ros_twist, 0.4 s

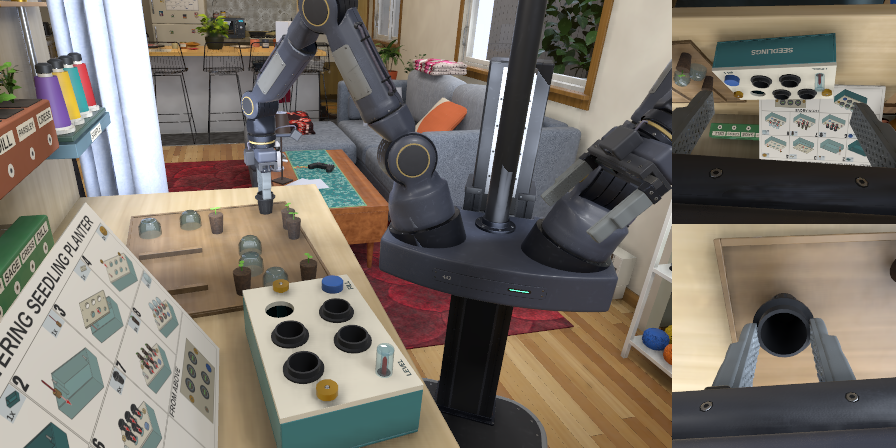R 0 -574 927, 0 0 -100, 76 65 0, 40. L 386 86 1123, 28 -62 -73, 91 40 0, 110. Base. Camera 1045 -21 1364, -86 -29 -41, -33 94 2

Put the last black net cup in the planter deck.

right_twist: {linear: {x: 0.055, y: 0.029, z: 0.143}, angular: {x: 0.00, y: 0.01, z: 0.07}}
right_gripper: {position: 0.038}
left_twist: {linear: {x: -0.001, y: 0.000, z: 0.000}, angular: {x: 0.00, y: 0.00, z: 0.00}}
left_gripper: {position: 0.110}
cmd_vel: {linear: {x: 0.000, y: 0.000}, angular: {z: 0.000}}
